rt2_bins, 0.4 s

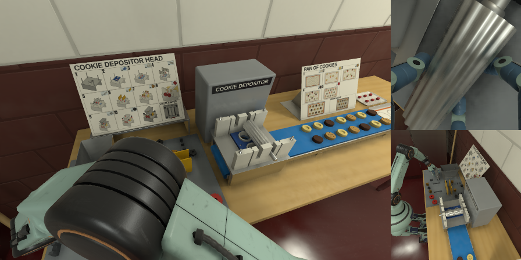R 362 475 815, 44 -1 -90, -90 0 -44, 58, tips 0 -39 151, 30 21 148, -29 21 148. Base. Camera 56 186 1437, 68 -21 -70, -29 -96 0

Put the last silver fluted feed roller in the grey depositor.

0 129 128 139 128 128 128 177 128 128 128 128 128 128 128 128 128 128 128 128
